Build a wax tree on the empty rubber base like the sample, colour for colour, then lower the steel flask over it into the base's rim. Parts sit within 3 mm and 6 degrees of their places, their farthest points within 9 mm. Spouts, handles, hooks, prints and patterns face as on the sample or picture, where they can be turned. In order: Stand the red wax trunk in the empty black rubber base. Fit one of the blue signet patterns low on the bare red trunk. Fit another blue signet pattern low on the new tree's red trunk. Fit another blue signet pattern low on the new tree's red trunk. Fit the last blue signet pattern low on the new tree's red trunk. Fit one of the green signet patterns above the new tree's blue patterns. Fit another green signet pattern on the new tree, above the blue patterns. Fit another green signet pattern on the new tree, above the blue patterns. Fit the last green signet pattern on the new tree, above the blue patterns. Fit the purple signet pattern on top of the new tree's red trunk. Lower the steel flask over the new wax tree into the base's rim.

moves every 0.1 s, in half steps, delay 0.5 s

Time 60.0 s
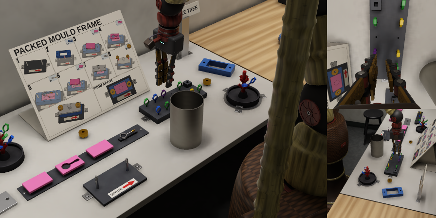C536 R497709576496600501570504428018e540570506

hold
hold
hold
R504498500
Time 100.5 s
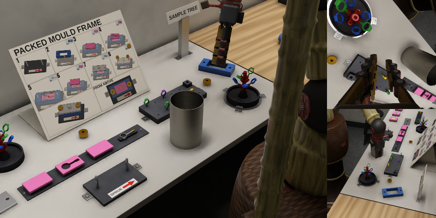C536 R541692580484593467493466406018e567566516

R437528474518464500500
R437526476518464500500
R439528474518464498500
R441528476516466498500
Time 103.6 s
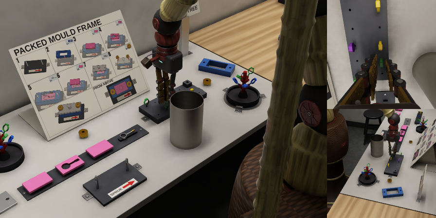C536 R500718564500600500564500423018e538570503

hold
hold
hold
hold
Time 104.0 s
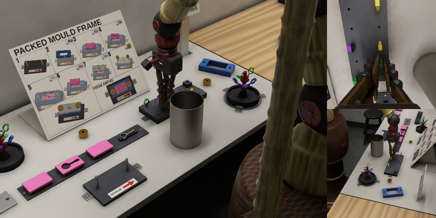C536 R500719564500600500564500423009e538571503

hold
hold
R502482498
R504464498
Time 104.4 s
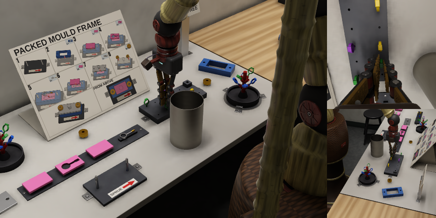C536 R500719564500600500564500423007e538571503

R510448499
R522442502502500502500
R545440503507500505500
R561444504511498509500
R565454503511498509500
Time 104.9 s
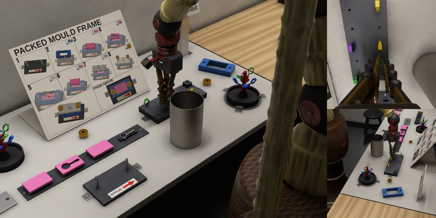C536 R500717564500600500564500423007e539571503

R559466504511500509500
R553472507511500507500
R555474504511500507500
R557474504511500507500
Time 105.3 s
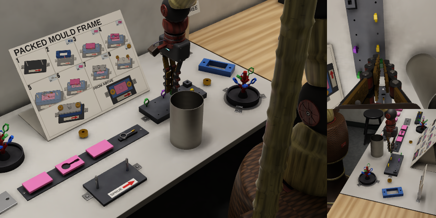C536 R506705565497600504564505424007e544562498

R557474502511500507500
R557474502509500507500
R557474504509500507500
R559478506511500507500
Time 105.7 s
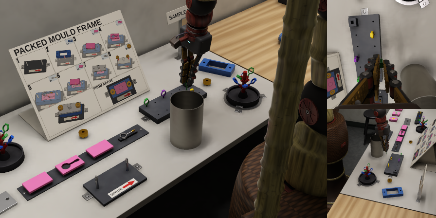C536 R518698566490599512564516425007e555555491

R559484504511500507500
R559486502511500507500
R559486504511500507500
R559490504511500507500
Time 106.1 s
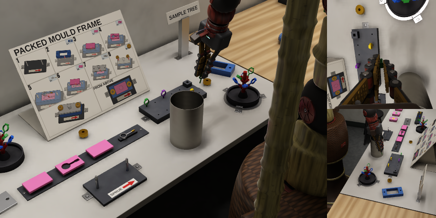C536 R530693567484597520563525427007e563550485

R559494504511500507500
R561496504511500507500
R565498503511500509500
R577506506515500511500
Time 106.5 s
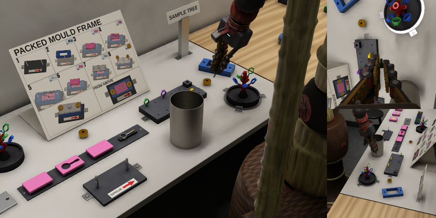C536 R543690569478594527561535429007e571549479

R589518509519498512500
R579530510517498512500
R557536510513500509500
R529536511509502505500e516534520
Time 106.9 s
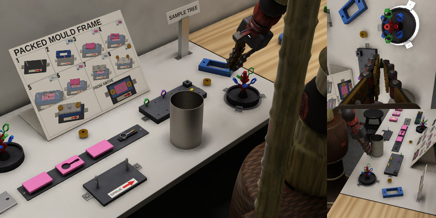C536 R555689570472590534559544432007e577552474

R509528509506500501500e509518527
R498516504e504508518
R498502498502500500500e501504506
hold
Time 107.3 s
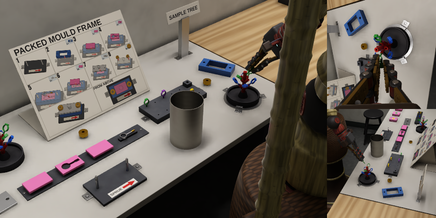C536 R572694573463582543554557438007e584562469

hold
hold
hold
R498498498
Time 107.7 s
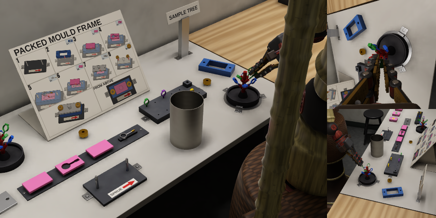C536 R574700575462580546553560440007e587567473

R496498496
hold
hold
hold
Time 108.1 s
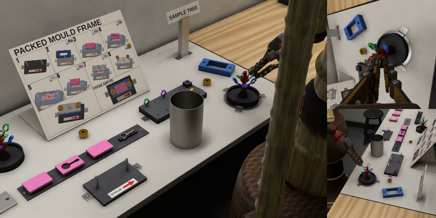C536 R574700575462580547553560440007e587567473

R504498500498500502500
R506498501
R504500504
R498502502
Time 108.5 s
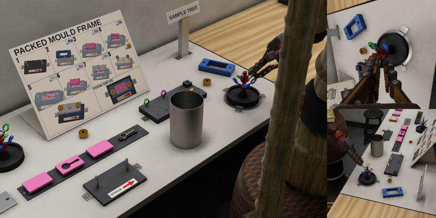C536 R574700575462580547553560440007e587567473

R496502500
R496502500
R494506503
R493510507
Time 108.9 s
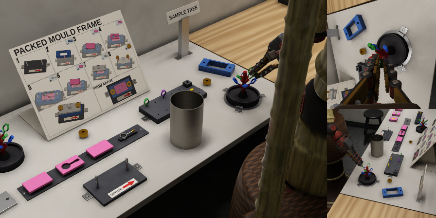C536 R575700575461580546553560440007e587567474

R493512507
R495510507
R496506504
hold
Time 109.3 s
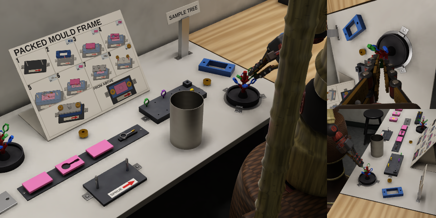C536 R574702576461580546553560440007e587568475

hold
hold
R500498496
R500496496500502500511
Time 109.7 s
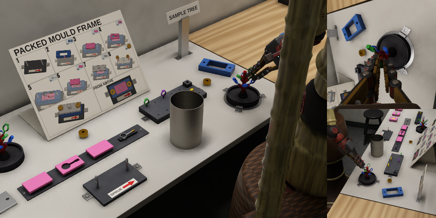C536 R573704578461580546553560440007e587570477

hold
hold
hold
hold
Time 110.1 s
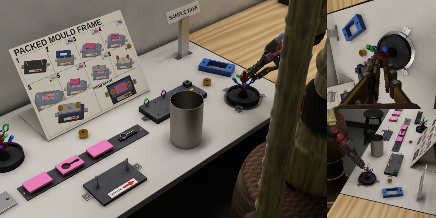C536 R573704578461580546553560440007e587570477

hold
R502494496
R501484490
R498472484498500498500
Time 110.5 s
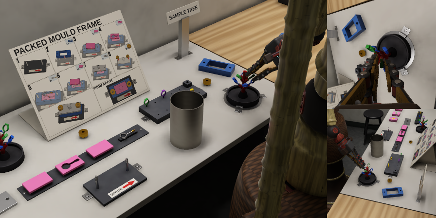C536 R573704578461580546552560439016e587570477

R482462482495500494500
R458462482491498493500
R424468488487498491500
R405480492485500487500
R411488495485500489500
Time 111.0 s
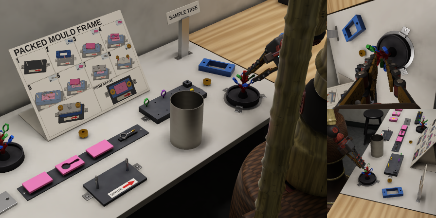C536 R573703577461580546552560439018e587569476

R427494495489500493500
R439496494491500493500
R441496494491500493500
R441498496489500495500
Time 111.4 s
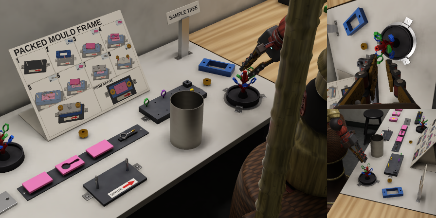C536 R565696574465584541555554436018e583560474

R441502496489500495500
R441502496491500493500
R441502496491500493500
R441504496491500495500
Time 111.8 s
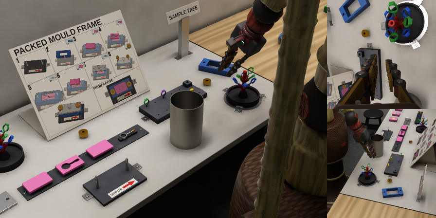C536 R548695573473590534559544432018e575553481

R443508496489500495500
R443510496491500493500
R443510496491500493500
R441512496491500495500
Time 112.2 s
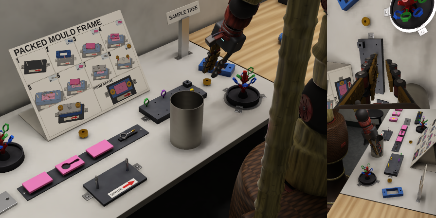C536 R535696572478594527561535429018e567549488

R443514498491500495500
R445516496489500493500
R445516498491500493500
R445516496491500495500
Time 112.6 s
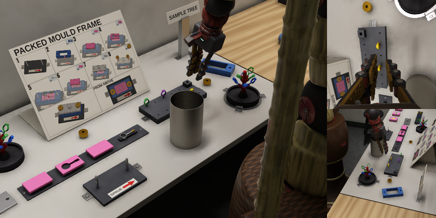C536 R522698572483596521563527427018e558549494

R445516496491500495500
R445514498491500495500
R443516498491500493500
R437522496489500493500
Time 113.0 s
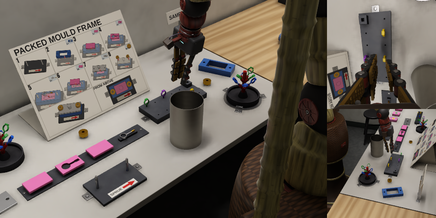C536 R510701571489598514564518425018e549554499

R437532494489500493500
R451530497491500495500
R472522499
R490510499500500500500
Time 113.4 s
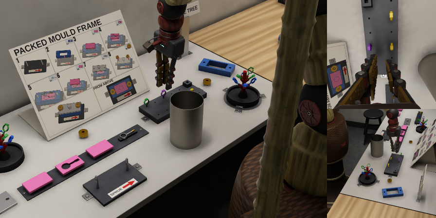C536 R497706570494600507565509424018e540560502

hold
hold
hold
hold
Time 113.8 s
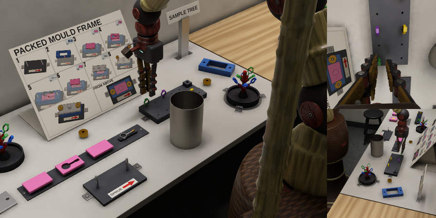C536 R484712569500600500565500424018e529569507

hold
R504496500
R506496499
hold
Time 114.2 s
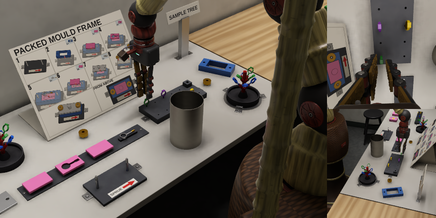C536 R483714569501600500565499424018e528571507

hold
R502496500
hold
R502500500
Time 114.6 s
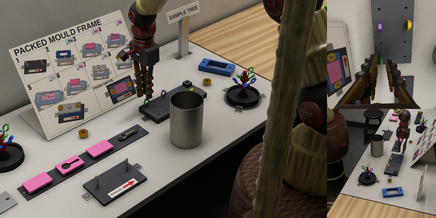C536 R483714569501600500565499424018e528571507

R502506498
R502512498500500502500
R502516498
R502514498500498502492
R502510498
R504504500500500500500
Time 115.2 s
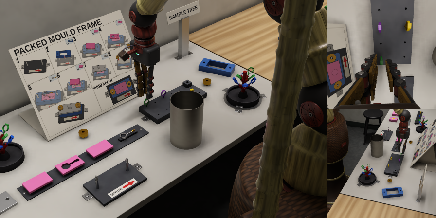C536 R483714569501600500565499424018e528571508

hold
hold
R502496498500500500491
hold
